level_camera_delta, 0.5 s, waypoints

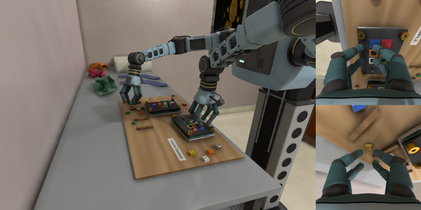R -144 356 878, -16 93 -32, 90 0 -44, 21, tips 19 -19 131, 19 18 131, -19 19 131, -19 -19 131. L 176 342 647, -4 100 5, -94 -2 -35, 18, tips 19 16 131, 19 -18 131, -19 -18 131, -19 18 131. Base. Camera 403, 0 39 92, 100 0 0

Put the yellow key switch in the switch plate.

R499515499500501500501t500499500i500500501m500500500r500501500 L490467427500489498504t500504501i500499500m500499500r500501500 B500500500
